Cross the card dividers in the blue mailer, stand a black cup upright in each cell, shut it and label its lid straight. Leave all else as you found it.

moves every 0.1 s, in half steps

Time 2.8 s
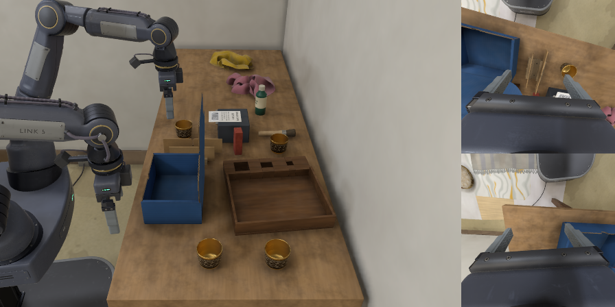C536 R440657406500600500484500599110e370577378 L459644507500600500484500599110e383582523

R498498500 L498498500
L496498503 B500500499
L493498505500498500500 B501500497
L489500510 B502500494
L488500514500496500500 B502500492
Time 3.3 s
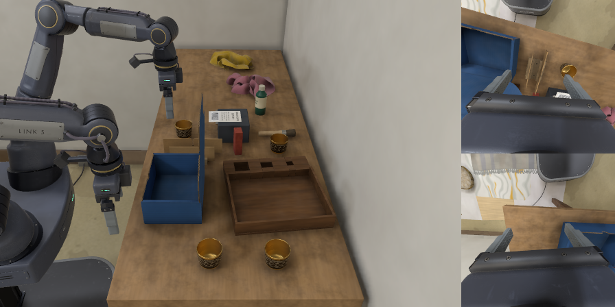C536 R440657405499600500485500599110e370577378 L459644507500600500484500599110e383582523

L484498516500496500500 B503501489
L479498519500494500500 B504501486
L477500524500494500500 B505501484
L475500526500494500500 B505500483
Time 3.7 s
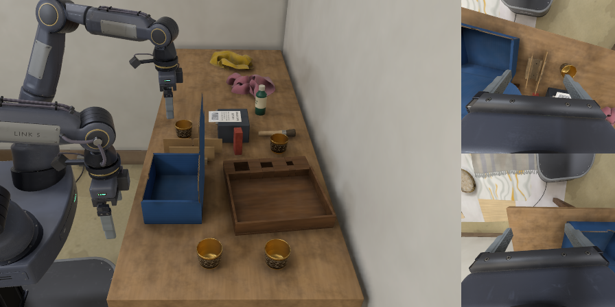C536 R440657402499600500489500599110e369577378 L459644507500600500484500599110e383581524

L470498529500492500500 B505500481
L468498531500490500500 B506501479
L468498533500490500500 B506501478
L469498535500490500500 B507501477
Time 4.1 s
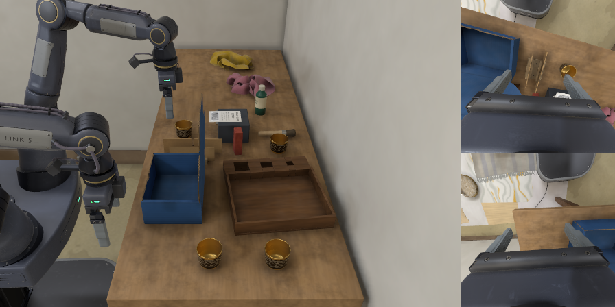C536 R439657397499600500495500600110e366577377 L459644507500600500483500599110e383579526

L468498533500492500500 B507501477
L466498533500492500500 B506501477
L466498533500492500500 B506500477
L468498531500492500500 B506500479
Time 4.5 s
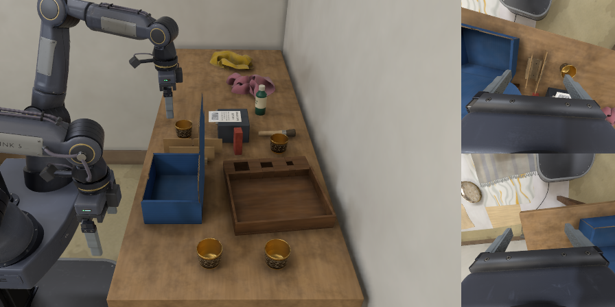C536 R437657391499600500502500600110e364577376 L459644507500600500484500599110e383578527

L472500528500490500500 B506501479
L474500528500492500500 B505501481
L475498526500494500500 B505501482
L477498522500494500500 B505500485
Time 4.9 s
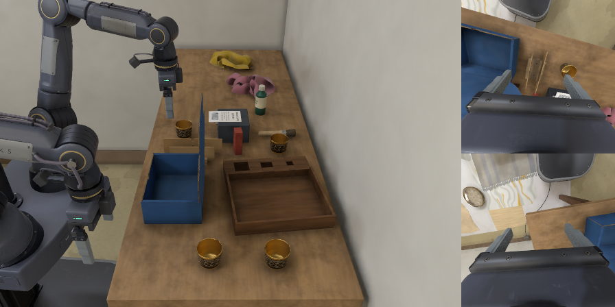C536 R436657386499600500508500600110e361577375 L459644507500600499484501599110e384577528

L481498519500494500500 B504500487
L484498516502496500500 B503500489
L490500512502498500500 B502501492
L491500507500498500500 B501501495
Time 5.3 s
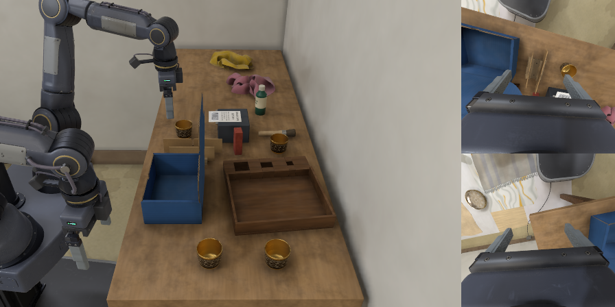C536 R435657383500600500511500599110e360577375 L459644507500600500484500599110e384577529

hold
hold
hold
hold
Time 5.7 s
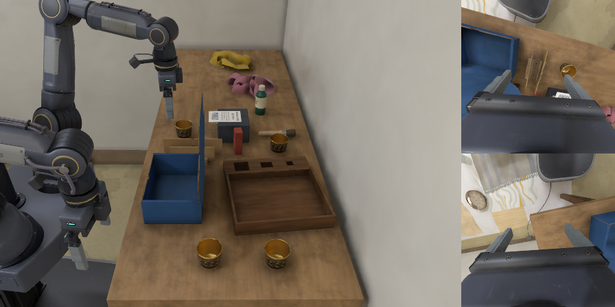C536 R435657382500600500512500599110e360577375 L459644507500600500484500599110e384577529

L507514505501502496488
L516532510501506490462
L525554517502510484500
L533566521503512479460
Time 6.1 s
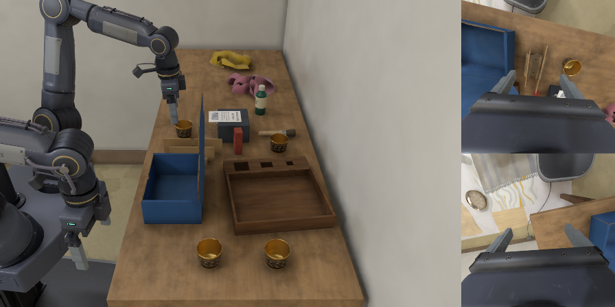C536 R435657382500600500512500599110e360577375 L464653509509600501489500599085e384577529

L535570521503512477460
L533564519501510478460
L527552516501510482500
L520538511502508486485
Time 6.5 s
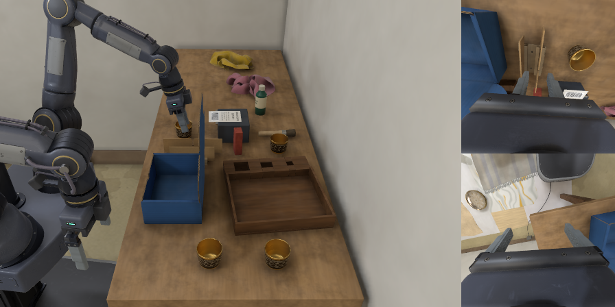C536 R435657383500600500512500599110e360577375 L471666513523597501497500600034e387578529

L511522506501504492500
L505510505499502496500
L500504502
hold
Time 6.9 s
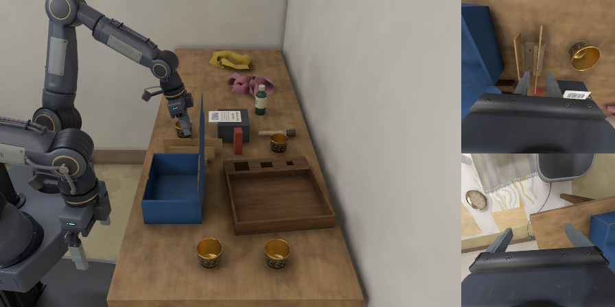C536 R435657383500600500512500599110e360577375 L472669514525597500498500600034e388578529

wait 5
L498496500
hold
hold
hold
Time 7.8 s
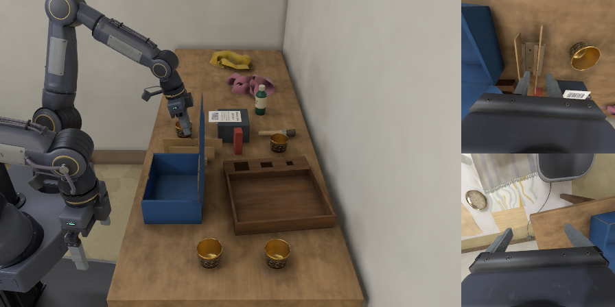C536 R435657382500600500512500599110e360577375 L472669514526597500498500600034e388578529

L502514500500500500495
L506530499502500500489
L510540499
L512542498500500498491
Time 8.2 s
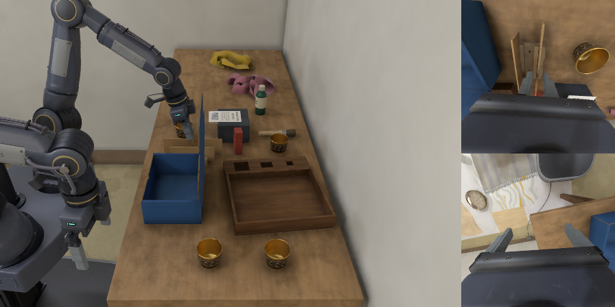C536 R435657382499600500512500599110e360577375 L474676513526597501498500600017e392578528

L510538501
L508532501
L506522499
L502512500
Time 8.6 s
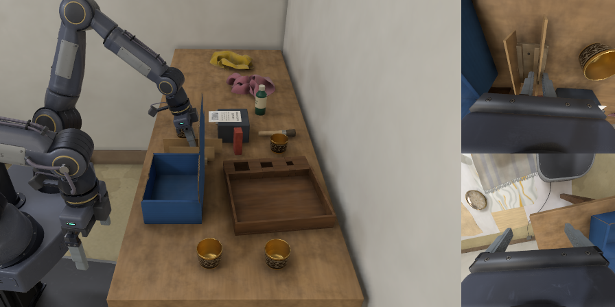C536 R435657382500600500512500599110e360577375 L476682513526597501498500600017e398580527

L500504500
hold
hold
L498498500500500500483
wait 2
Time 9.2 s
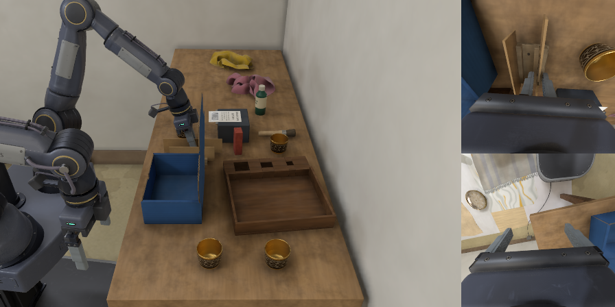C536 R435657382500600500512500599110e360577375 L476682513526597501498500600017e398580526

hold
hold
hold
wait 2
L490480499
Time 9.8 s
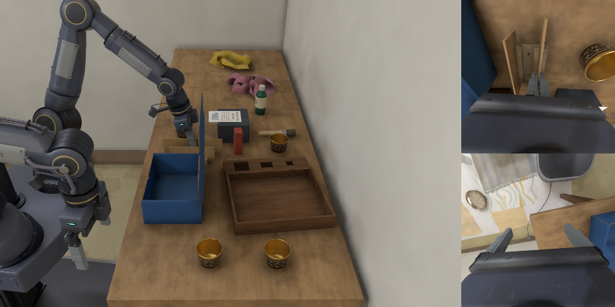C536 R435657382499600500512500599110e360577375 L476682513526597501498500600003e398580526

L478460499500502500500
L458448492500512500500
L441444482500522500500
L435446471500530500500
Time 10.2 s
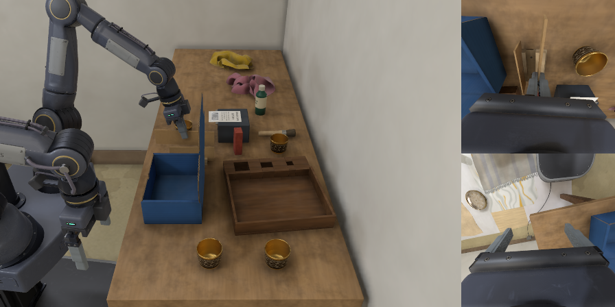C536 R435657383499600500512500599110e360577375 L468672512526596498507500600003e386578530

L442452464500536500500
L463460457500538500500
L481468456500536502500
L495476452500536502500
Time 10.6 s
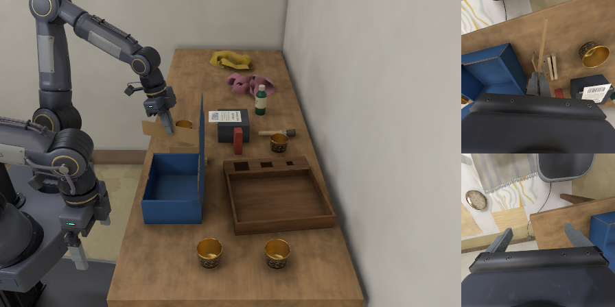C536 R435657382499600500512500599110e360577375 L459663503525597492533499594003e376577532

L503480449498536500500
L506484445498536500500
L508488444500536500500
L510494446500536500500
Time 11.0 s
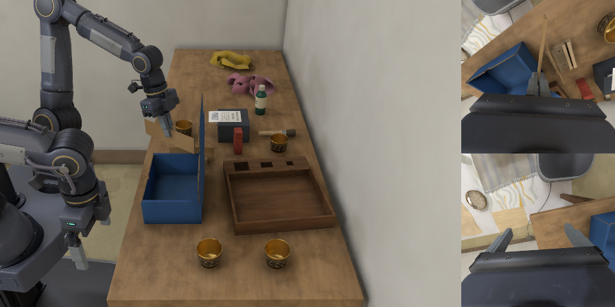C536 R435657382500600500512500599110e360577375 L460660491521597485558500582003e381577531

L512496446500536500500
L512498444500538498500
L512500444498538498500
L512500446498536500500
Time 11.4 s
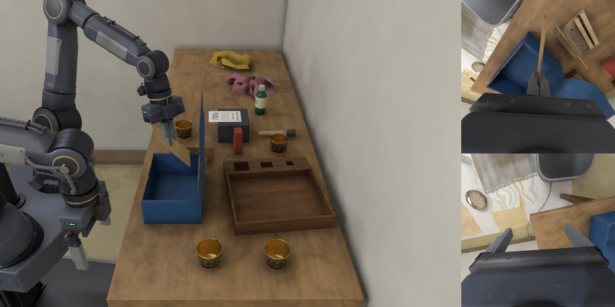C536 R435657382500600500512500599110e360577375 L463660479516597480578500562003e389577527

L512500446500536500500
L513500448500536500500
L513502448500536500500
L511504450500534498500
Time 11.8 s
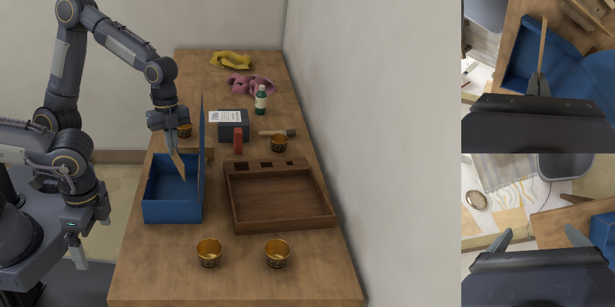C536 R435657382500600500512500599110e360577375 L466660467510597476592500538003e398579522

L507502454498530498500
L505500465498524500500
L505502477500518500500
L502502488500510500500
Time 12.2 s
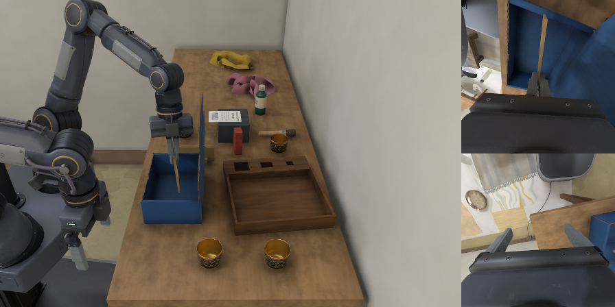C536 R435657382500600500512500599110e360577375 L468661459505597474598500520003e405580519

L499498492500504500500
L498498498500502500500
hold
hold
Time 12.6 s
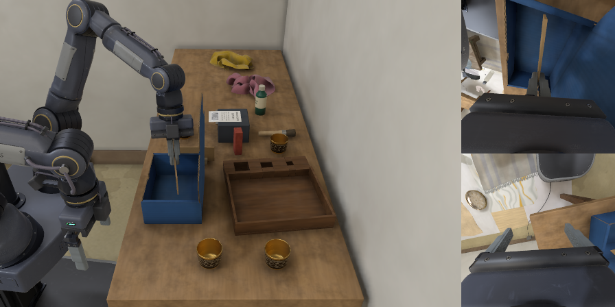C536 R435657382500600500512500599110e360577375 L468661458504597474598500518003e405581519

hold
hold
L500524498
L499552496
L500572498
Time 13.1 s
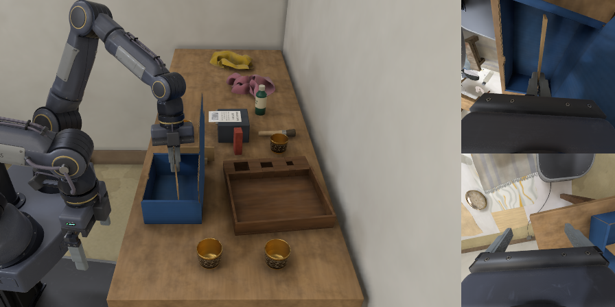C536 R435657382500600500512500599110e360577375 L468668458504597474598500518003e408582518

L498576500
L498566500
L498550500500500498500
L498534502
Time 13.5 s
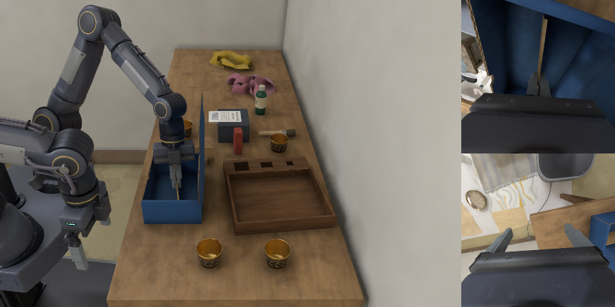C536 R435657382500600500512500599110e360577375 L468682458505597474598500518003e413584516

L498518502500500500510
L498506500500500500506
L498500500500500500514
hold
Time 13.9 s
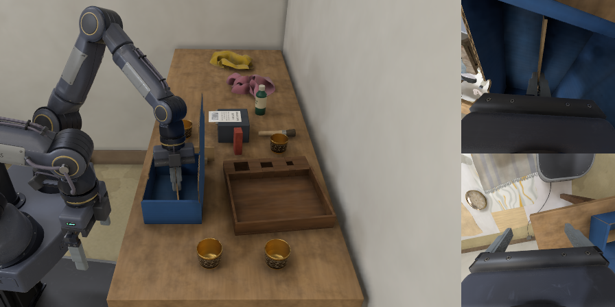C536 R435657382500600500512500599110e360577375 L468684458505597474598500518006e414585516

hold
hold
hold
hold
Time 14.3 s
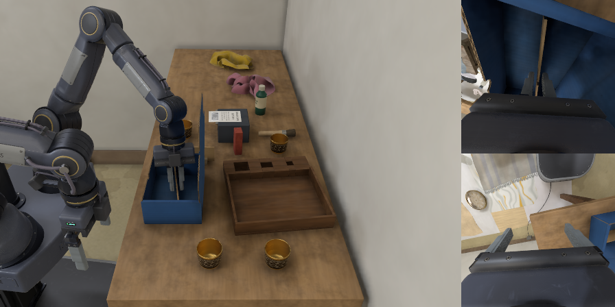C536 R435657382500600500512500599110e360577375 L468684458505597474598500518017e415585516

hold
L498474500
L497450507
L491438534
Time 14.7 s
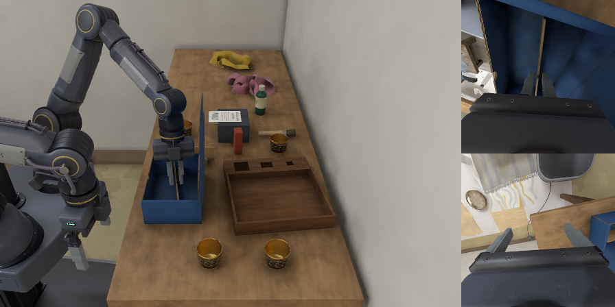C536 R435657382499600500512500599110e360577375 L468677459505597474598500518017e412584517

L485444565
L482452584500496500500
L483464587500490500503
L488476570500478500500
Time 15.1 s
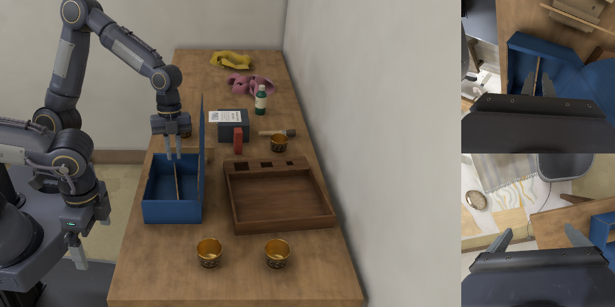C536 R435657383499600500512500599110e360577375 L465668476507596474597500524017e399580526

L493486550500468500504
L496494539500462500500
L497496535502462500506
L497498535502462500500
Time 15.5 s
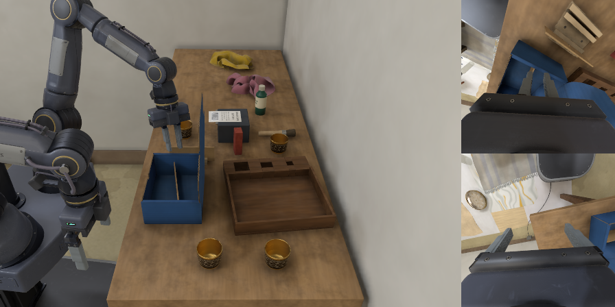C536 R435657382499600500512500599110e360577375 L464666485513596477587499550023e392578528

L496498531500462500500
L498500529500462500500
L500500524500462500503
L501502522500462500500
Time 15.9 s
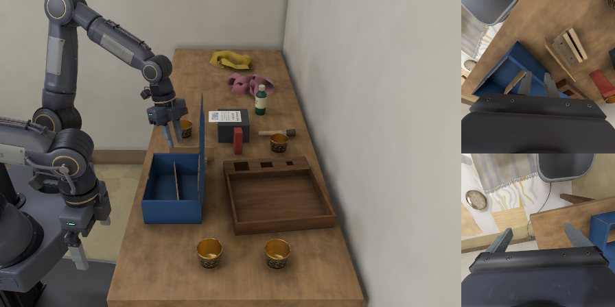C536 R435657382499600500512500599110e360577375 L464667491519596482569500572026e388578529

L501502520500462500500
L501502520500462500500
L501502520500464500504
L501502518500462500500
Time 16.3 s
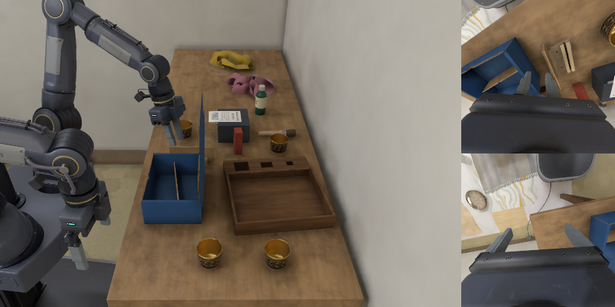C536 R435657382499600500512500599110e360577375 L465667495523597488546500589030e386577529

L501502518500462500500
L501500518500462500500
L501500518500462500504
L500502516502464500500
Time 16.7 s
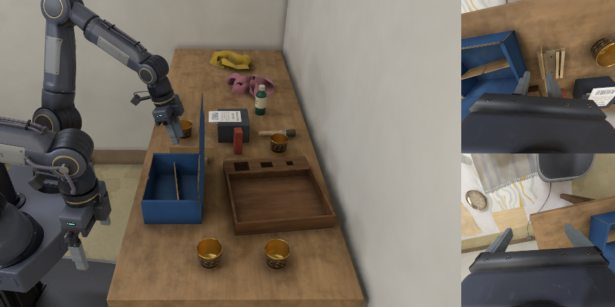C536 R435657382500600500512500599110e360577375 L466668499526597495518500598034e385577529

L500502514502466500500
L499500510500472500500
L499500508500480500500
L499500506500490500500
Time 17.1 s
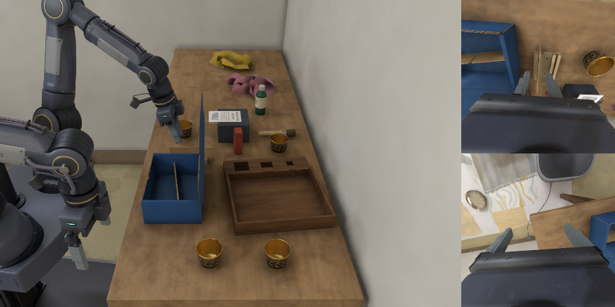C536 R435657382500600500512500599110e360577375 L466668501526597500500500600034e386577529

L498500502500494500500
hold
hold
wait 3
L504520501500500500493
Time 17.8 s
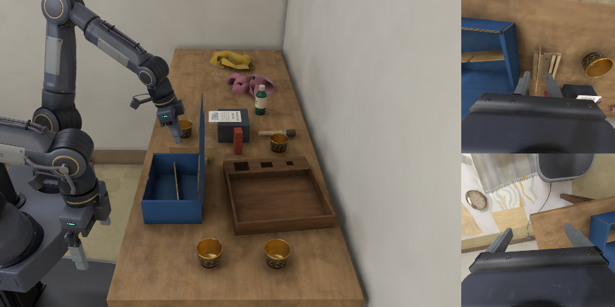C536 R435657382500600500512500599110e360577375 L466668501526597501498500600034e386577528

L510542503500500500485
L514552502
L512552502498500500483
L508538501
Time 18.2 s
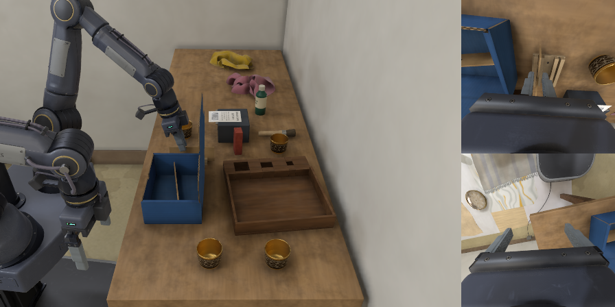C536 R435657382500600500512500599110e360577375 L469679501525597500498500600017e394578526

L504522501
hold
L498502500
L498500500500500498484
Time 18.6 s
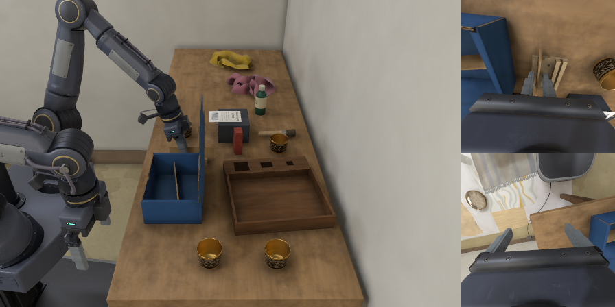C536 R435657382500600500512500599110e360577375 L470682501525597500498500600017e396579525

hold
hold
hold
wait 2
L486486500
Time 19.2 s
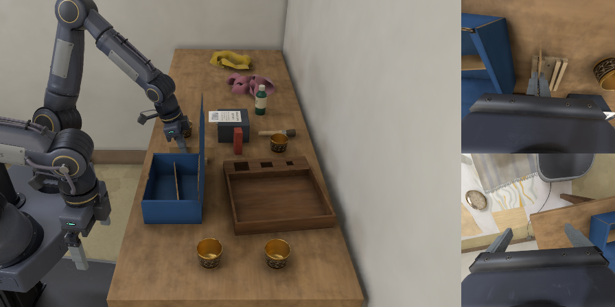C536 R435657382500600500512500599110e360577375 L470682502526597500498500600002e396579525

L471472498
L461462494
L456454488
L461440469
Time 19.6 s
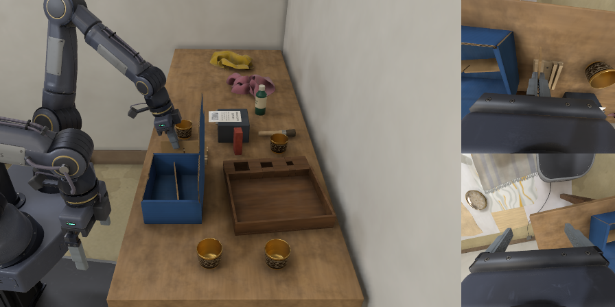C536 R435657382499600500512500599110e360577375 L462674500526596500498500600002e386577528

L468432450502500502500
L480436432502496502500
L490448421500490500500
L497468410500488500500
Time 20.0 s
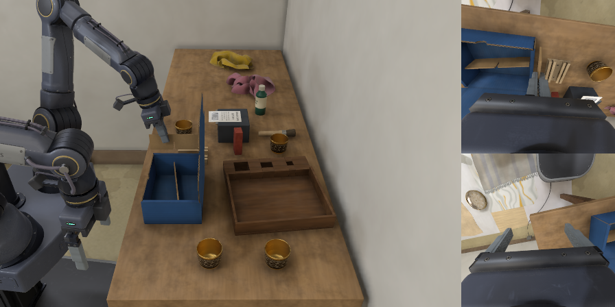C536 R435657382499600500512500599110e360577375 L458661486526597502495499600002e383577528

L502486405500488500500
L508498404500488500500
L511504409498490500500
L512504430498492500500
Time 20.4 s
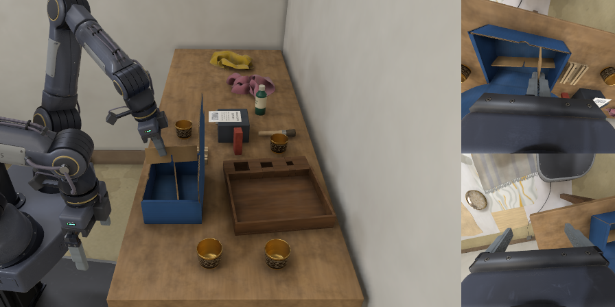C536 R435657382500600500512500599110e360577375 L459660466525597505486499599002e394576518

L511504448500494498500
L507502467500496498500
L504500483
L501498494
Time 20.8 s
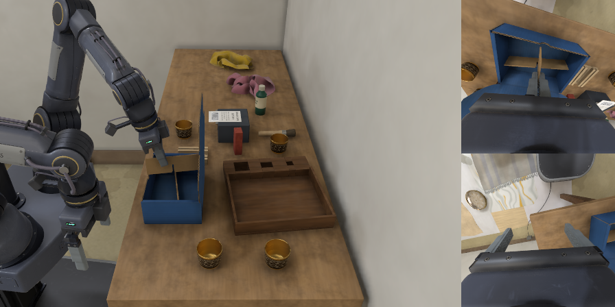C536 R435657382500600500512500599110e360577375 L461661458525597505483499598002e399577512

hold
hold
L498500502
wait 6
L498498502
hold
hold
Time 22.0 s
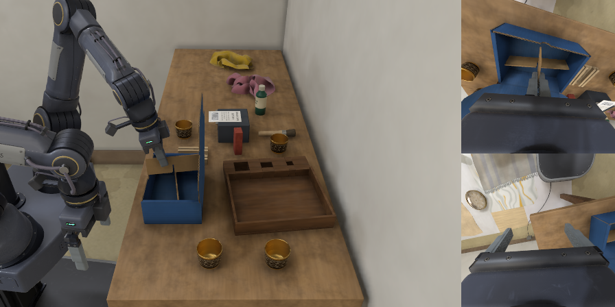C536 R435657382500600500512500599110e360577375 L461661458525597505483499599002e399577512

hold
L502516502498498500500
L504534501
L504538501
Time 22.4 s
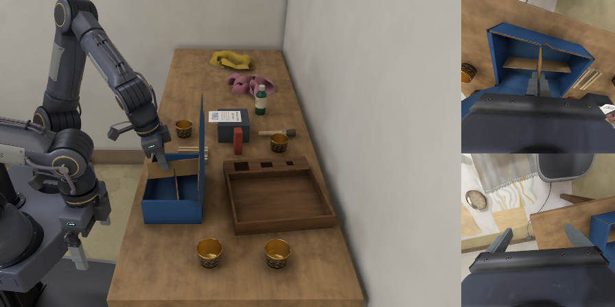C536 R435657382500600500512500599110e360577375 L462665458525597505482500598002e400578511

L502530502
L500524502
L498520500
L498520500
